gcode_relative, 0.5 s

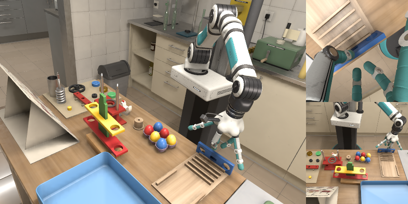R 417 512 100, 6 -11 -99, -99 -16 -4, 26, tips 0 -21 146, 111 -36 131, 13 17 147, -13 17 147, -113 -37 129. Base. Camera 1022 882 657, -52 -68 -52, -83 56 9

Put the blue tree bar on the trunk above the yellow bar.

G91 G1 X-3.1 Y2.7 Z-1.9 A0.5 B1.4 C0.7 S26.7
